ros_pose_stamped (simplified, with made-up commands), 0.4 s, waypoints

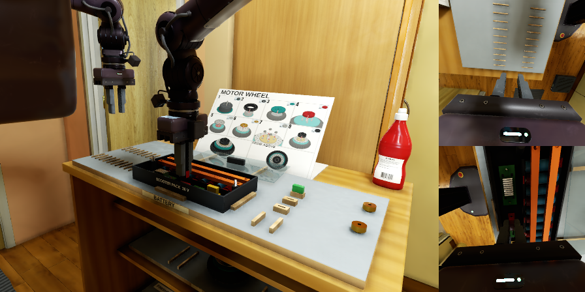R 397 -10 67, 0 0 -100, 100 1 0, 9. L 471 343 157, -1 0 -100, -100 -1 1, 23. Base. Camera -25 -410 280, 78 57 -26, 59 -80 3
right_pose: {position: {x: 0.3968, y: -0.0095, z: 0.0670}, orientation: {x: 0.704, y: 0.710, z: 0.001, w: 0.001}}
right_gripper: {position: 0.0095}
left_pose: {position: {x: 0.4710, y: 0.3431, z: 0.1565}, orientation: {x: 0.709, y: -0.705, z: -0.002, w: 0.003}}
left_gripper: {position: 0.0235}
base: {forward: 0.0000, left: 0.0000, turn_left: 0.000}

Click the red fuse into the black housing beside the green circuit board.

right_pose: {position: {x: 0.3970, y: -0.0083, z: 0.0587}, orientation: {x: 0.704, y: 0.710, z: 0.002, w: 0.001}}
right_gripper: {position: 0.0004}
left_pose: {position: {x: 0.4709, y: 0.3433, z: 0.1565}, orientation: {x: 0.709, y: -0.705, z: -0.002, w: 0.004}}
base: {forward: 0.0002, left: 0.0000, turn_left: 0.000}
